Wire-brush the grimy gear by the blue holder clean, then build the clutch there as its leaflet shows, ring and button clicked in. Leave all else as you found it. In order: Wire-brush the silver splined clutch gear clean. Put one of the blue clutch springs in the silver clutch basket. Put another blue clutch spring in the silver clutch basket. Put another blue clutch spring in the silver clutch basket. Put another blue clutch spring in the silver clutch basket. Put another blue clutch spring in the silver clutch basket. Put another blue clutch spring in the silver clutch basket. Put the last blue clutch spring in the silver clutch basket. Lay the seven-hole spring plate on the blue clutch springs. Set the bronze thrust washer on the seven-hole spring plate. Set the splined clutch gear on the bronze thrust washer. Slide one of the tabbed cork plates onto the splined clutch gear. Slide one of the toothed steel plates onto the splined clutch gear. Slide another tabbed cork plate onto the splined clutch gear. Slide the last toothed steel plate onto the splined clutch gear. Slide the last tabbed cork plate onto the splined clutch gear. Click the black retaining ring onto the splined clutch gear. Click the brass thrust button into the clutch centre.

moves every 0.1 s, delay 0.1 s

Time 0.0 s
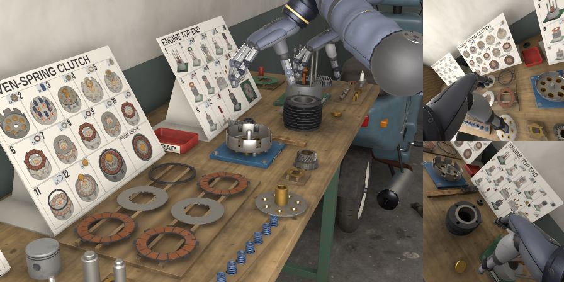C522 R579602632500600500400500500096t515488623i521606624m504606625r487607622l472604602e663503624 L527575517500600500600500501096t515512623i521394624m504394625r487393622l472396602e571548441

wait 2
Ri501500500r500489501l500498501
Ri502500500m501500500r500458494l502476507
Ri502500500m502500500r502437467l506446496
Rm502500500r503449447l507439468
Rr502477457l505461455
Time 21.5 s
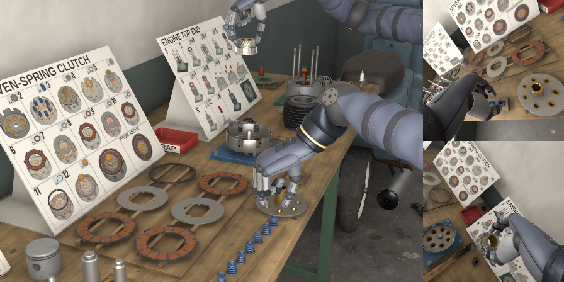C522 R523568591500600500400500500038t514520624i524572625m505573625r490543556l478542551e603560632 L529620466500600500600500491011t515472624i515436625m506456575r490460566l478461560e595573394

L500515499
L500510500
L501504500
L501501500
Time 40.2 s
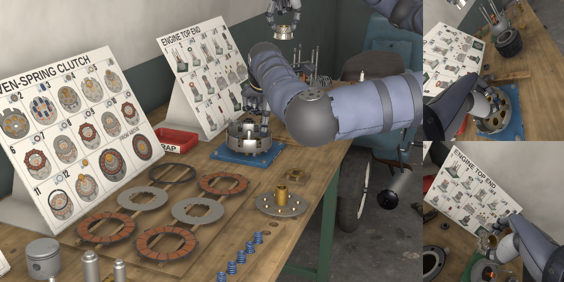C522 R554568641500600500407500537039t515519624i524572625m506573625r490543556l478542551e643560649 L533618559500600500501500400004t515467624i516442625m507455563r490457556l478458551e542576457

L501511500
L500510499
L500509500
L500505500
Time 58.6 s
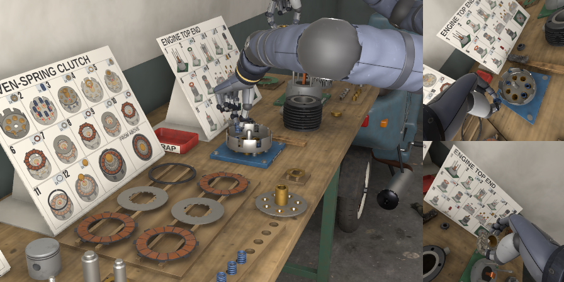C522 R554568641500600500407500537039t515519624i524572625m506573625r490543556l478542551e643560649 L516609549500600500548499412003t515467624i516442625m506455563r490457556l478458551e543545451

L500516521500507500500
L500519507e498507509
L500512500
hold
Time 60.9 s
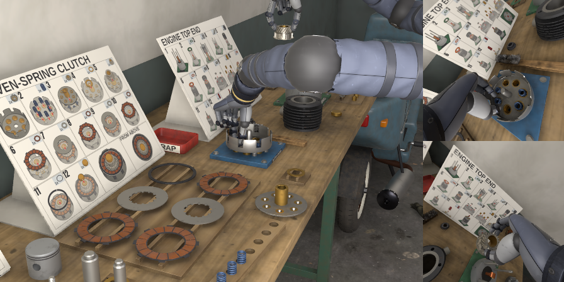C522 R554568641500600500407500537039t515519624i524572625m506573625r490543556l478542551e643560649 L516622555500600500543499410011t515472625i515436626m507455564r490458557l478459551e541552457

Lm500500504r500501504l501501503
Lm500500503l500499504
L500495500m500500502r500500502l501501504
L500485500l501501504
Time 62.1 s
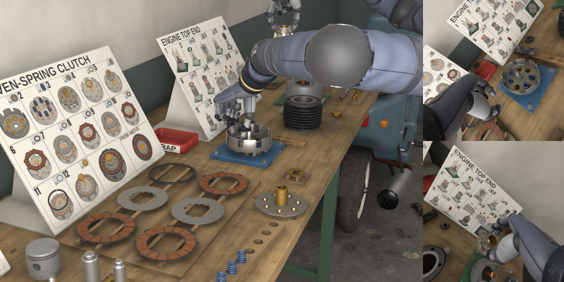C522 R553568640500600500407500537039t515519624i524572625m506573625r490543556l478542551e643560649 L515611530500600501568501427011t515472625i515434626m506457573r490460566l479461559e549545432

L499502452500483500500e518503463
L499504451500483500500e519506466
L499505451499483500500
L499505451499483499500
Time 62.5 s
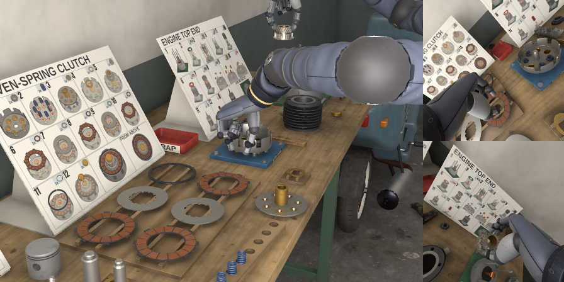C522 R554568641500600500407500537039t515519624i524572625m506573625r490543556l478542551e643560649 L515612508499600501585501448012t515472625i515434626m506457574r490460566l479461559e557547416

L499504451499483499500
L499504450499482500500
L499505450500482500500
Rt504529492m500487496 L499505450500483500500
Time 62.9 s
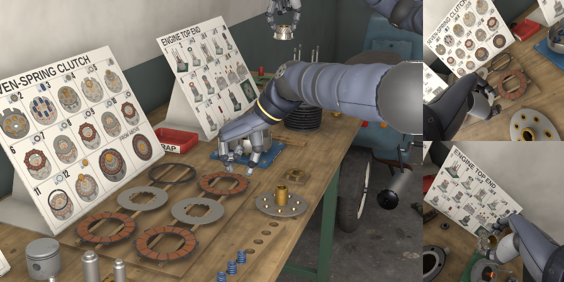C522 R554568641500600500407500537039t515519624i524572625m506573625r490543556l478542551e643560649 L514614486500600500596500473012t515472625i515434626m506457574r490460566l479461559e569553403

L499505450499484500500
L499505450499485500500
L499505450499485500500
L499504449499486500500
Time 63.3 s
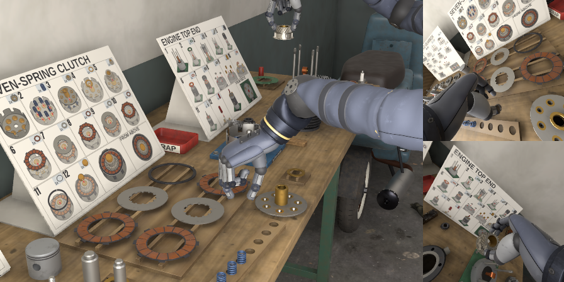C522 R553568641500600500407500537039t515519624i524572625m506573625r490543556l478542551e643560649 L513617464500600500600501497012t515472625i515434626m506457574r490460566l479461559e582559393

L499504452500487500500
L499503457500489500500
L499502464499493500500
L499502472499496500500
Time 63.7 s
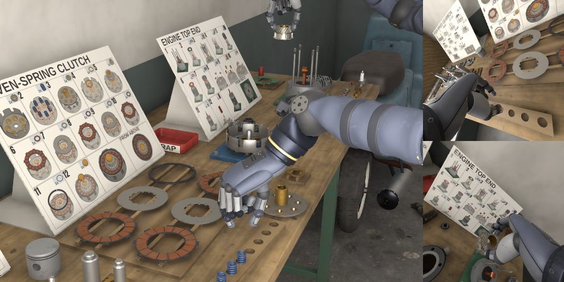C522 R554568641500600500407500537039t515519624i524572625m506573625r490543556l478542551e643560649 L513618443500600500599500515012t515472625i515434626m506457574r490460566l479461559e594562387

L499501482500498500500e513507497
L500500492
hold
hold
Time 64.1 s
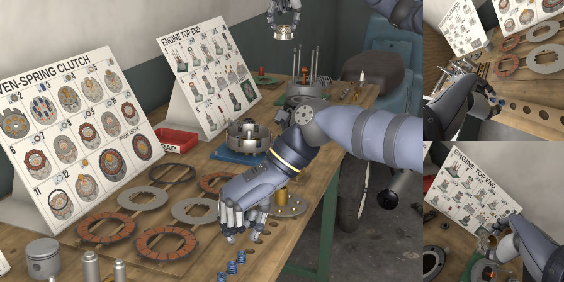C522 R554568641500600500407500537039t515519624i524572625m506573625r490543556l478542551e643560649 L512618437500600500598500518012t515472625i515434626m506457574r490460566l479461559e597564386

hold
L500508499
L500516498
Rt502529492 L499517499
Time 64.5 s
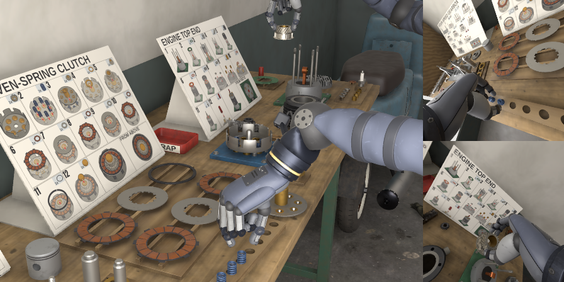C522 R554568641500600500407500537039t515519624i524572625m506573625r490543556l478542551e643560649 L512622436500600500598500518012t515472625i515434626m506457574r490460566l479461559e596564386

L500513500
L501507500
hold
hold
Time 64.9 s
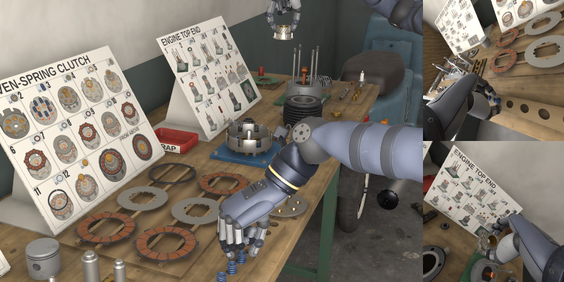C522 R554568641500600500407500537039t515519624i524572625m506573625r490543556l478542551e643560649 L512626436500600500598500518012t515472625i515434626m506457574r490460566l479461559e596564386

hold
Lt501494500i501506500
hold
Lt500494500i500507500
Lt500495500i501507500
Lt500497499i501505499
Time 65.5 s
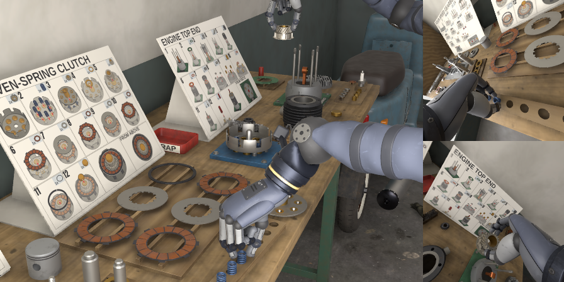C522 R554568641500600500407500537039t515519624i524572625m506573625r490543556l478542551e643560649 L512626436500600500598500518004t515467625i515440626m506456574r490460566l479461559e596564386

Lt501493497i502508496m500500498r500500498l500500499
Lt501488496i502512495m500500497r500500497l501500497
Lt501487496m500500497
L500495502m500500497r500500497l501499497
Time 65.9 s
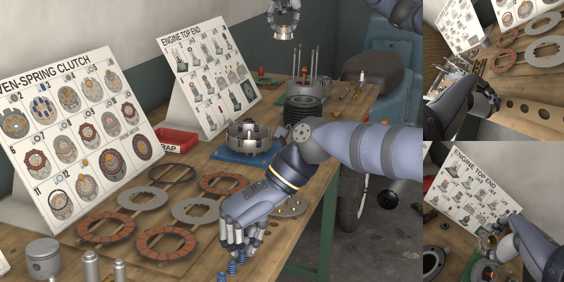C522 R553568641500600500407500537039t515519624i524572625m506573625r490543556l478542551e643560649 L512626436500600500598500518003t515467624i516441625m506456572r490460564l479461558e596564386

L500485505m500500497r500500497l501500498
L501480516m500500497l500500498
L503481531m500500497r500500497l500500498
L503484544
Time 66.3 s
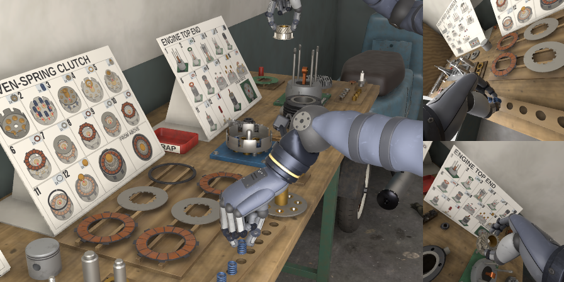C522 R554568640500600500407500537039t515519624i524572625m506573625r490543556l478542551e643560649 L513620442499600500598501518003t515466624i516441625m506456569r491460561l479461555e592562388

L503488551t502489496m500500497r499499497l500499498
L503490553e458479525
L504491553m500500497l500499498
L504490553
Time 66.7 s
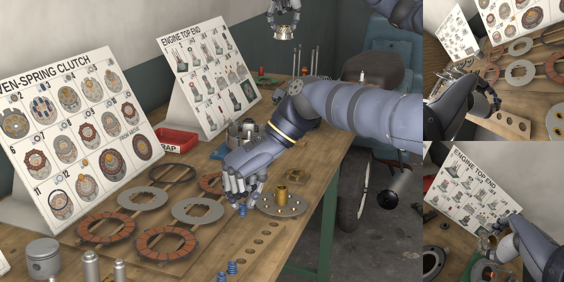C522 R553568641500600500407500537039t515519624i524572625m506573625r490543556l478542551e643560649 L514614464499600500598501518003t515466624i516441626m506456565r490459558l479460552e573554399

L505493554t502489497m500499498r500499499l500499499
L504493554e462482543
L504494554501500499500e466482546
L504494554r500499499
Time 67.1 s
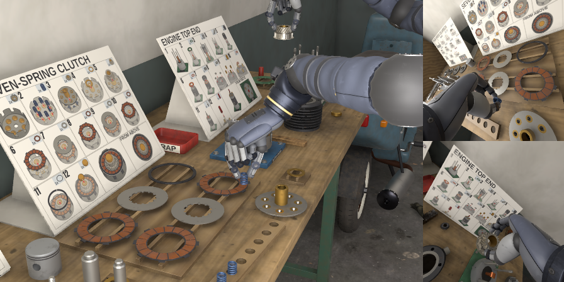C522 R553568641500600500407500537039t515519624i524572625m506573625r490543556l478542551e643560649 L516611488500600500598500518003t515466624i516441625m506455563r490458557l478458551e556546418

L504494554
L504495554
L504496554e481493553
L504496553e486492554
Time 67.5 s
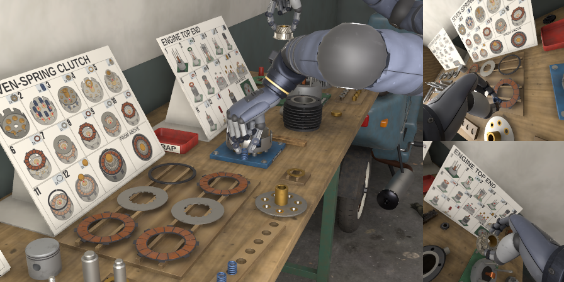C522 R553568641500600500407500537039t515519624i524572625m506573625r490543556l478542551e643560649 L518609513501600500598500518003t515466624i516441625m506455563r490458556l478458551e546542441

L504496554e490495554
L504498554e493499554
L504499553e497500553
L504499553
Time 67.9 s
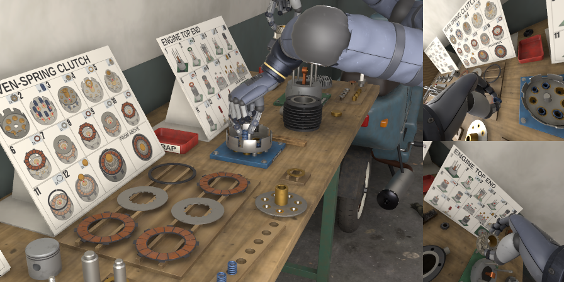C522 R554568641500600500407500537039t515519624i524572625m506573625r490543556l478542551e643560649 L520608537501600500598499518003t515466624i516441625m506455563r490458556l478458551e543541466

L504500554
L504503551
L504508546
L502513533e508509534
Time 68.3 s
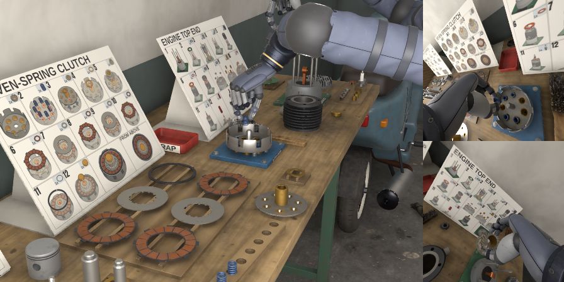C522 R554568641500600500407500537039t515519624i524572625m506573625r490543556l478542551e643560649 L521609561501600500598499518003t515466624i516441625m506455563r490458556l478458551e545545488

L501518516t503489497i501511496r500499500
L500516503
L499508498
hold
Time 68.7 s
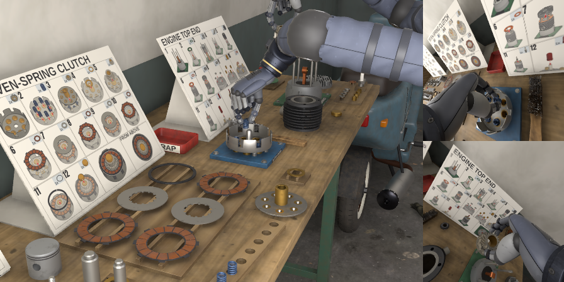C522 R553568641500600500407500537039t515519624i524572625m506573625r490543556l478542551e643560649 L522615567500600500598500518003t516466624i516441625m506455563r490457556l478458551e546548493

hold
L501499500
hold
hold
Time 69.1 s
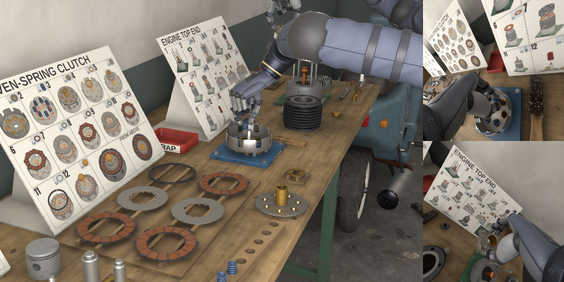C522 R554568641500600500407500537039t515519624i524572625m506573625r490543556l478542551e643560649 L522616567500600500598500518003t517466624i516441625m506455563r490457556l478458551e546548493

hold
hold
L500504499
L499509499
L499512500t500488497
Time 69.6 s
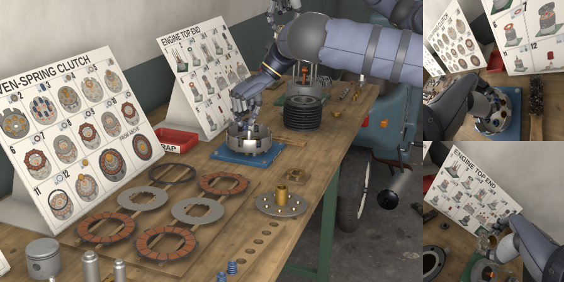C522 R554568641500600500407500537039t515519624i524572625m506573625r490543556l478542551e643560649 L522618567500600500598500518003t517466624i516441625m506455563r490457556l478458551e546550493

L500511500
L500510500
L500509499
L500505499
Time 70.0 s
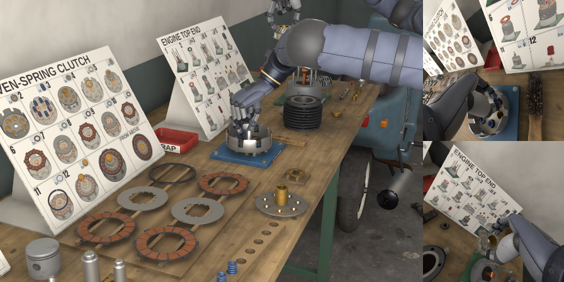C522 R554568641500600500407500537039t515519624i524572625m506573625r490543556l478542551e643560649 L521622567500600500598500518003t516466625i516441625m506455563r490457556l478458551e546552493

hold
hold
Lt501491497i502508497
Lt500497499i500503499
Lt500501500i500499500
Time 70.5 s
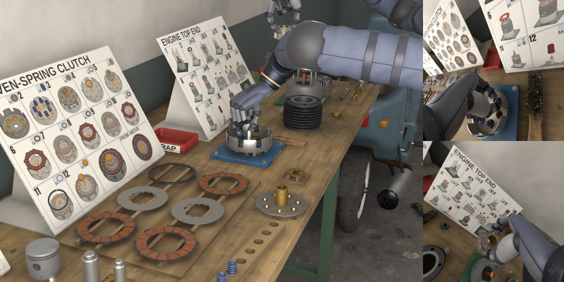C522 R554568641500600500407500537039t515519624i524572625m506573625r490543556l478542551e643560649 L521623567500600500598500518003t516466624i516441625m506455563r490457556l478458551e546553493

Lt500502500i499498500
Lt500503500i499497500
Lt500504500i499496500
Li500497500m500500501r500501501l500500501
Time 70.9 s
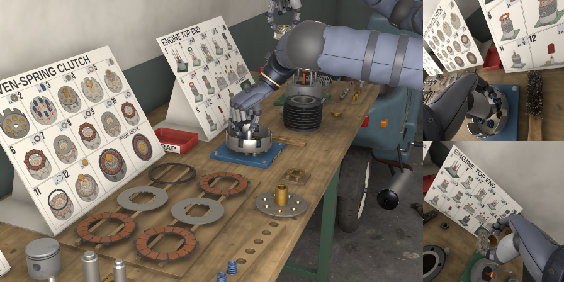C522 R554568641500600500407500537039t515519624i524572625m506573625r490543556l478542551e643560649 L521623567500600500598500518008t515469625i515438625m506455563r490457556l478458551e546553493

L501500500i500498500m500499503r500500503l500502504
L501498500m500501507r500500504l500501503
L500489500m500501504r500501503l501502504
L500479497m500501506r500503504l501502503
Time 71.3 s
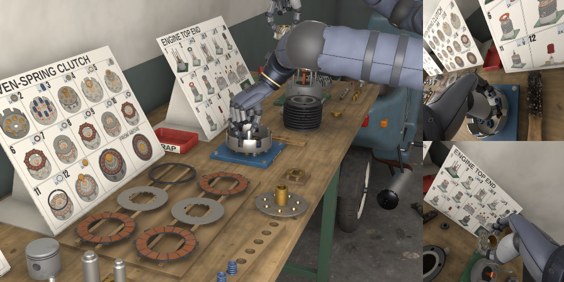C522 R553568641500600500407500537039t515519624i524572625m506573625r490543556l478542551e643560649 L522622567500600500598500518012t515472625i515435625m506456568r490457560l478460554e546552493

L499475487m500501505r500503504l501501503e498481487
L498476475m500500505e495481475
L497483462r500500502l500500502e492487461
L496492451r500500502e492491453
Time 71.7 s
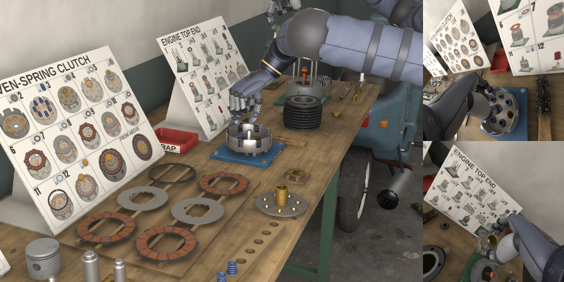C522 R554568641500600500407500537039t515519624i524572625m506573625r490543556l478542551e643560649 L521612560500600500598500518011t515472625i515435625m507457573r490460564l479461558e544545482

L495497447e495492450
L495498447r500499502
L495499447
L495500447
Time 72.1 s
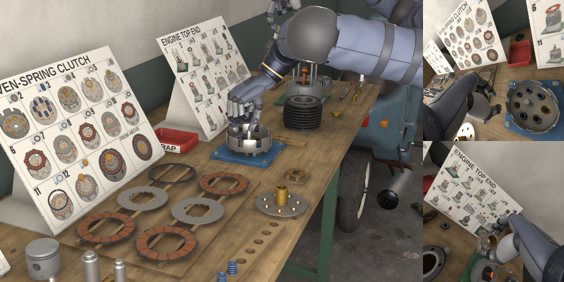C522 R553568641500600500407500537039t515519624i524572625m506573625r490543556l478542551e643561649 L518610536500600501598500518011t515472625i515435625m507456574r490460566l479462559e543543459

L496502447e508499450
L496502447e512498449
L495502448
Rm500488497 L495503448
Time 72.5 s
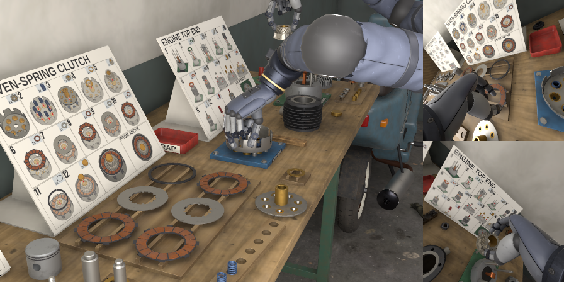C522 R553568641500600500407500537039t515519624i524572625m506573625r490543556l478542551e643560649 L516611513500600501598500518011t515472625i515435625m507456574r490459567l479462559e548543435

L495502447
L496503447e526508453
L496503447e530508454
L495503448e532512458
